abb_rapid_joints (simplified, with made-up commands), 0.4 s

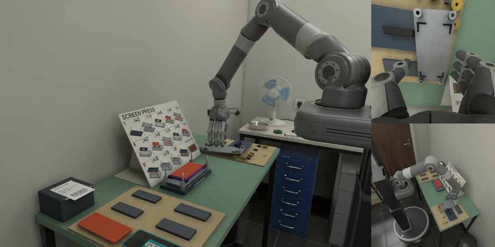R joints 35 51 10 97 -25 45 -123, 542 -259 76, -8 3 -100, -6 100 3, 104, tips 0 -65 176, 30 62 178, 0 62 178, -30 62 178. Torso joints 877. Base. Camera 89 968 481, 46 -85 -24, -88 -48 2
MoveAbsJ [35.1,50.7,9.6,96.8,-25.2,44.8,-122.5], v10, fine, tool0;
g_MoveTo 103.7;
Set_thumb [0.0,-65.4,176.2];
Set_index [30.3,61.6,177.8];
Set_middle [0.0,61.6,178.0];
Set_ring [-30.3,61.9,178.0];
Set_torso [877.2];
Set_base [0.0,0.0,0.0];

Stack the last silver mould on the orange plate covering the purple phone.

MoveAbsJ [34.9,52.7,9.3,96.5,-25.2,42.8,-121.5], v60, fine, tool0;
Set_thumb [0.0,-64.5,176.2];
Set_index [30.3,62.2,177.8];
Set_middle [0.0,62.2,178.0];
Set_ring [-30.3,62.6,178.0];
